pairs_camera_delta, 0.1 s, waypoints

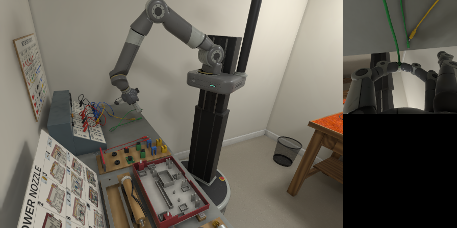R -222 -33 1211, 27 61 74, -47 -59 66, 4, tips 0 -16 158, 30 103 173, 0 12 160, -30 95 176. Base. Camera 609, 6 -90 -43

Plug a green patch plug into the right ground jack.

position x=-6 y=-5 z=-26 rotation rx=-5.9 ry=+4.1 rz=+11.4 grip=-4 thumb thumb_x=+0 thumb_y=+9 thumb_z=-5 index index_x=+0 index_y=-6 index_z=+2 middle middle_x=+0 middle_y=-14 middle_z=-8 ring ring_x=+0 ring_y=+0 ring_z=+0 | base forward=+0 left=+0 turn_left=+0.0
